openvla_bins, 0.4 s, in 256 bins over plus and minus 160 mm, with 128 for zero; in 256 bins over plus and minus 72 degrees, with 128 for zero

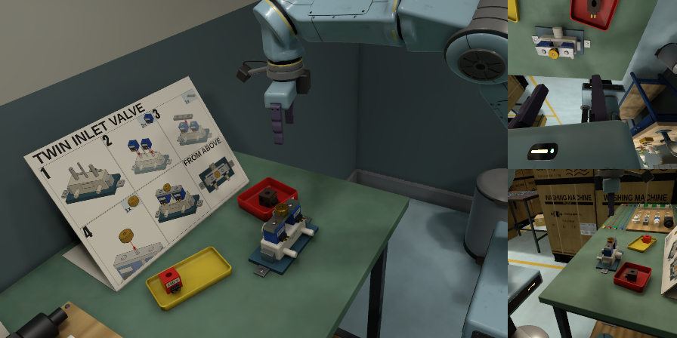R 69 -99 824, 11 84 54, 30 -54 78, 72. Base. Camera 603, -11 -84 -53

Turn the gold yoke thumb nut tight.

done
